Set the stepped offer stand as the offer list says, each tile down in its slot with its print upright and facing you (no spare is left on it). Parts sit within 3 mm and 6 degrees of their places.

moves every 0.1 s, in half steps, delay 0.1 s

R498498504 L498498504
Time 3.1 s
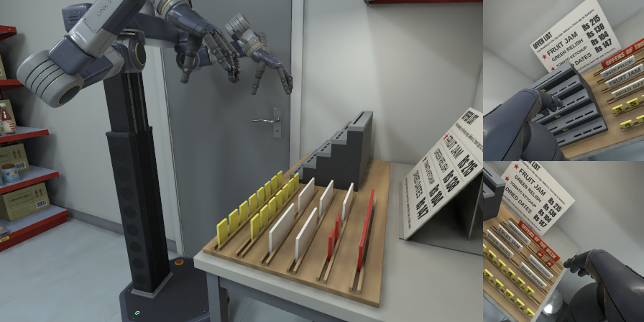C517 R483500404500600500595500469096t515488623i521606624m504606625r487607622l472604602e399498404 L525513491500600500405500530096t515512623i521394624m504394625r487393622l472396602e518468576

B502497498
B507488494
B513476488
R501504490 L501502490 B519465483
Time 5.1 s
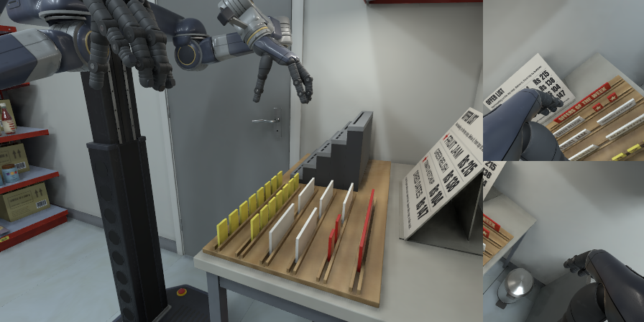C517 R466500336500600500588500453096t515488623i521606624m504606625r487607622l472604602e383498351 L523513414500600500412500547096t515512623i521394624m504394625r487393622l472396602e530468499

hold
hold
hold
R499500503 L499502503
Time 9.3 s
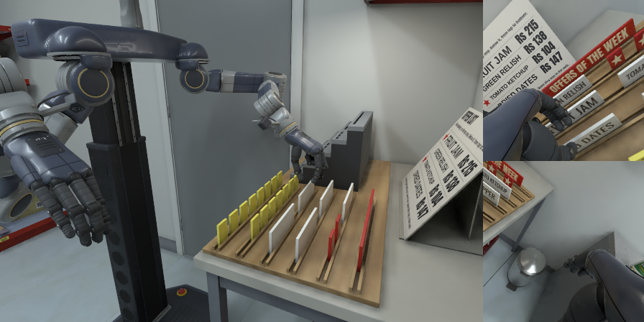C517 R436551344500600500588500453096t515488623i521606624m504606625r487607622l472604602e371556385 L546571436506600497412506547024t515474625i524435626m506435625r490460567l479461559e530510528

L499498503t501493498i500503499m500503499r500500499l500500499
Lt500501501i500498501m501498501r500500501l500500501
Ll500500501
Li500498500
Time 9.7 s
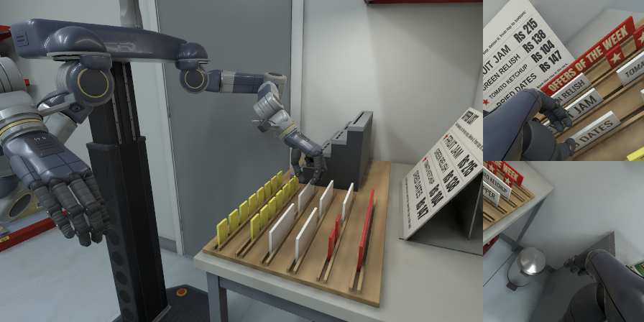C517 R436551344500600500588500453096t515488623i521606624m504606625r487607622l472604602e371556385 L546572436506600497412507547018t515469624i524436626m506436625r490460566l479461559e530510528

R498498504
L499498503
hold
hold
L500514500t500497500i500501500m500502500
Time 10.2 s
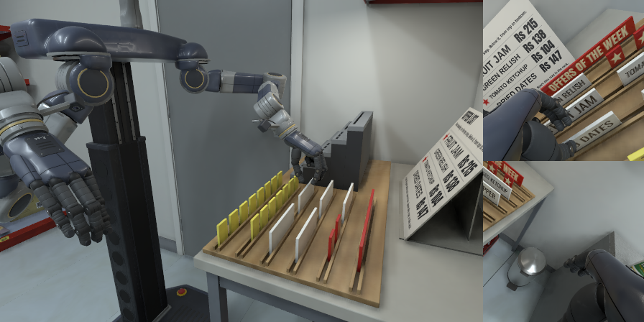C517 R436551344500600500588500453096t515488623i521606624m504606625r487607622l472604602e371556385 L546572436506600497412507547021t515471625i524435625m507435625r490460566l479461560e530510528

L501528497t500494500i500504500m500505500
L499528498t500494500m500505500
L498520501t500495500i500504500m500506500
L498510504t500495500i500504500m500506500
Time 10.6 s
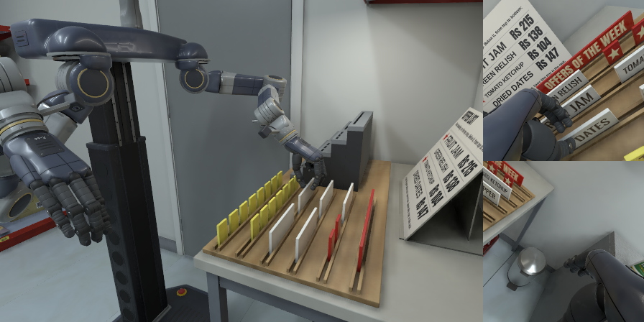C517 R436551344500600500588500453096t515488623i521606624m504606625r487607622l472604602e371556385 L546577436506600497412507547012t515466625i524438625m507439625r490460566l479461560e530513528

Lt500495500i500504500m500506500
Lt500495500i500504500m500506500
Lt500500499i500505500m499501499
Li500505500
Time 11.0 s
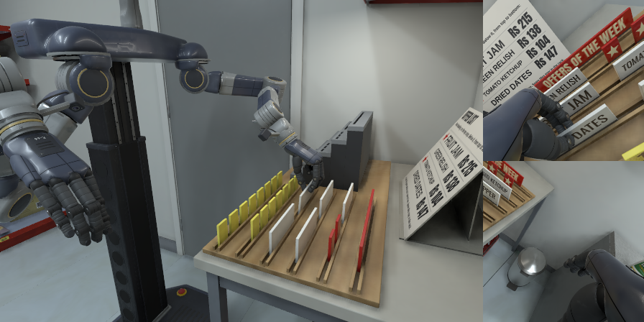C517 R436551344500600500588500453096t515488623i521606624m504606625r487607622l472604602e371556385 L546578436506600497412507547004t515462625i524443625m507445627r490460566l479461560e530514528

Lt500494499i500500499m499504499
L498496501t500488497i499501499m500506498r500500498l500500499
L498476501t501484495i499503498m500507497r500500497l500500497
L499450503t501484495i499505498m500509496r500500497l501500497e505466504
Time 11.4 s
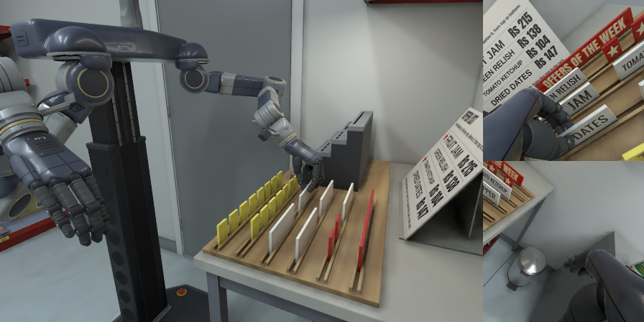C517 R436551344500600500588500453096t515488623i521606624m504606625r487607622l472604602e371556385 L546578436506600497412507547003t515462625i524444625m506445626r490460566l479461560e530514528

L495430510t501486495m499509496r500500497e504456510
L487422520i499506498r500500497l501499498e499456522
L475432542499500498500r500500497l500500498e491464539
L462448564500500496500e484468557
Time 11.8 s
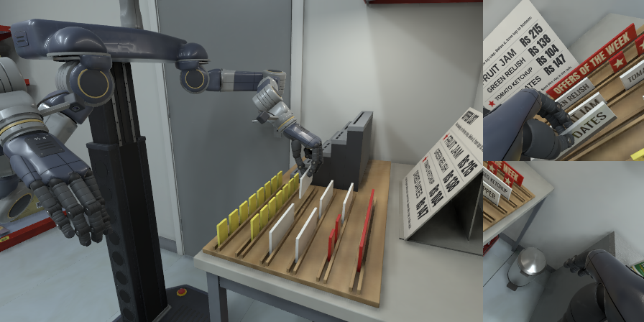C517 R436551344500600500588500453096t515488623i521606624m504606625r487607622l472604602e371556385 L545564438506600496412507547001t516461625i524444625m506446626r490460562l479460556e530506530

L460466582r500500497l500500498e473478574
L465480591501500497500e462486590
L484492598500500496500e446490598
L503498602r500499498l500499498e427492610
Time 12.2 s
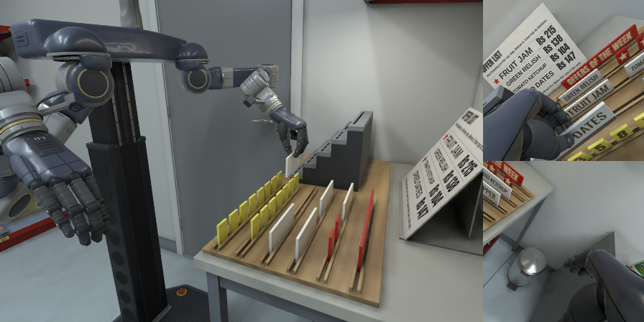C517 R436551344500600500588500453096t515488623i521606624m504606625r487607622l472604602e371556385 L537556454509600496412510547001t516461625i524444625m506446626r490460559l479460554e524501546

L520502603499500498500e412488608
L530504600501500497500
L536504598500500496500r499499499l500499499
L539506596e402486566
